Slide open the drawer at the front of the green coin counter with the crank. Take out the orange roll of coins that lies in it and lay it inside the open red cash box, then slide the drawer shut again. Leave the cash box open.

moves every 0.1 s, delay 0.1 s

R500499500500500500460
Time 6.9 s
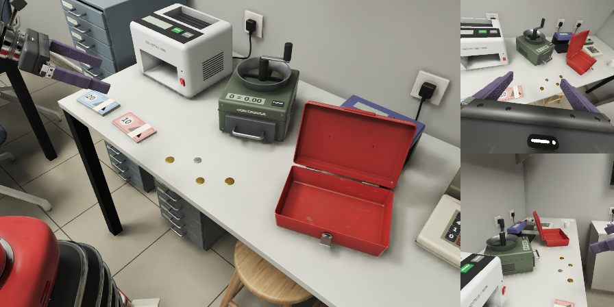C543 R425617445578556528537494407128

R507502500501501501460
R517506500502502503460
R531511499503504505500
R543516499505506508460
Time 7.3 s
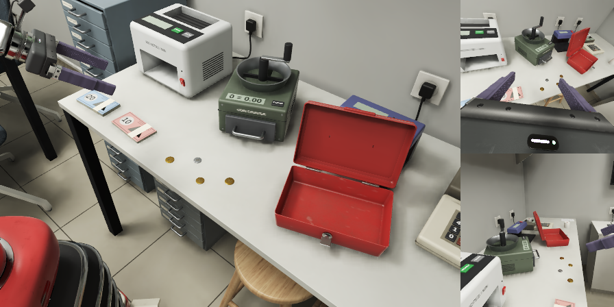C543 R429619445577558527536496407114

R550520499507507511460
R553521499508508512460
R553521498509509513460
R552520499510510514460
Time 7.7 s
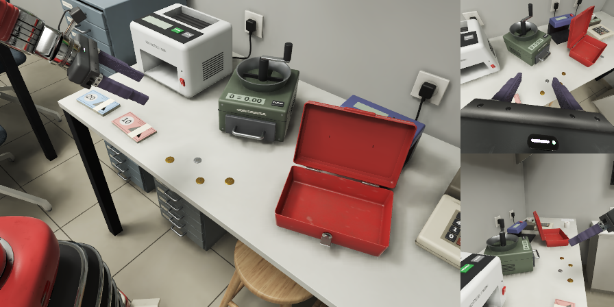C543 R450627445571566525525510404078

R552520499510511514460
R551520500510511514464
R550520500509510514500
R549518500509509513500
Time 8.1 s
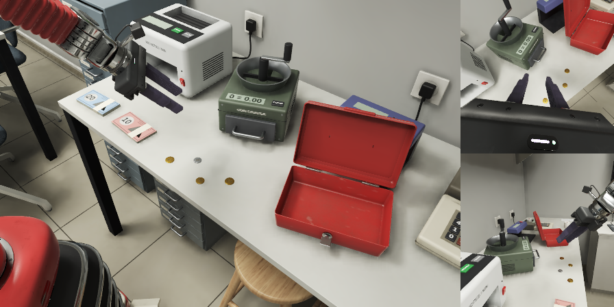C543 R470636444560576525507527404042

R546517500509509512500
R541516501508508510500
R538515501507507509500
R537518502506507509500
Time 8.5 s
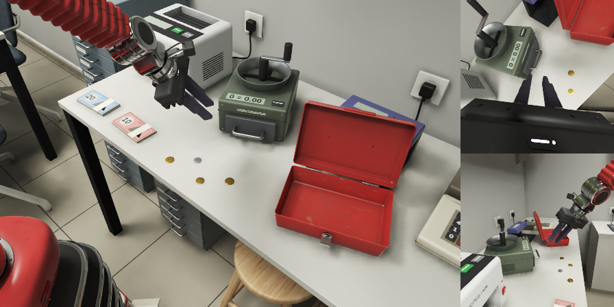C543 R488644444550582528491537408028

R539523504506507509500
R536527506506506508500
R527525506505505506500
R517518506503503504500
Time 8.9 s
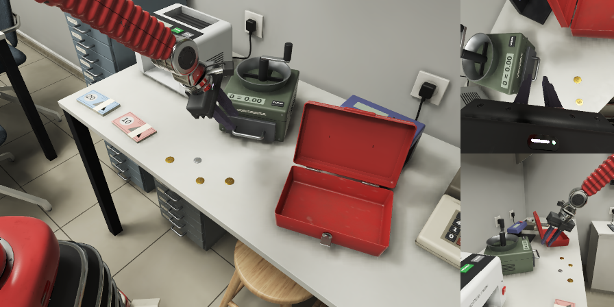C543 R503654446542585531478543412028

R509511505502502502500
R504506502501501501500
R501502501
hold
